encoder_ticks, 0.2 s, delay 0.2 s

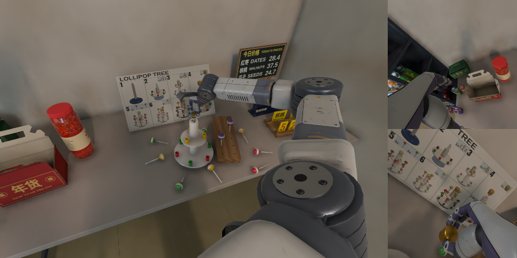R joints 61 80 -73 88 57 -50 51, 551 -576 113, 0 0 -100, 86 -51 0, 26, tips 16 25 124, 25 66 125, 6 66 125, -10 40 59, -21 39 54. L joints 117 18 -74 68 77 -98 47, 623 80 547, 0 0 -100, -100 0 0, 96, tips 15 12 123, 21 -106 124, 4 -106 125, -13 -107 122, -28 -104 102. Torso joints 694. Base. Head -48 42. Camera 106 -63 632, 50 -56 -66, -75 -66 0
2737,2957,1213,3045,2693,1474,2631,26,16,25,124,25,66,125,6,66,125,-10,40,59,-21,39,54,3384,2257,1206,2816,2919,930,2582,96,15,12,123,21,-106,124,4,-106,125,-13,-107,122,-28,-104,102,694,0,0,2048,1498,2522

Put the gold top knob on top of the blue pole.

2821,2988,1294,3125,2718,1282,2639,11,19,60,110,22,49,119,5,49,117,-11,42,57,-21,41,51,3384,2257,1206,2817,2919,930,2582,96,15,12,123,21,-106,124,4,-106,125,-13,-107,122,-28,-104,102,694,0,0,2048,1500,2522
